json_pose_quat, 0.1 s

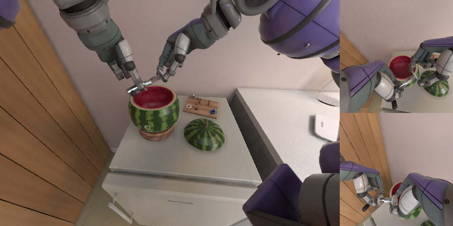R 428 -197 321, -1 61 -79, 99 -13 -11, 15, tips 15 25 124, 15 67 126, 7 44 66, -10 42 59. L 434 -132 307, -34 -25 -91, -94 19 29, 7, tips 15 -32 124, 15 -64 125, 6 -45 63, -10 -43 56. Base. Head -33 41. Camera 164 -46 451, 63 -41 -66, -55 -84 0
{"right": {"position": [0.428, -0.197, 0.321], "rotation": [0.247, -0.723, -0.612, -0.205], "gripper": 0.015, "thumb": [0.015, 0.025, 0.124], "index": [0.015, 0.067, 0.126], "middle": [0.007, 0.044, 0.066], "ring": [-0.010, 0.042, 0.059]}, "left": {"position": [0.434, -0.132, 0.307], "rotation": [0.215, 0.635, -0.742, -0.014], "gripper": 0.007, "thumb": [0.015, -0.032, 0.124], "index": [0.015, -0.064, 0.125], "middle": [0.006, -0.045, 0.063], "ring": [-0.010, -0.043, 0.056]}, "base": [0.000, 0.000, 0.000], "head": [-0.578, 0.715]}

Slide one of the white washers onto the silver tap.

{"right": {"position": [0.429, -0.186, 0.317], "gripper": 0.000, "thumb": [0.014, 0.030, 0.123], "index": [0.016, 0.060, 0.124], "middle": [0.006, 0.044, 0.066]}, "left": {"gripper": 0.000, "thumb": [0.016, -0.044, 0.120], "index": [0.017, -0.051, 0.121]}}
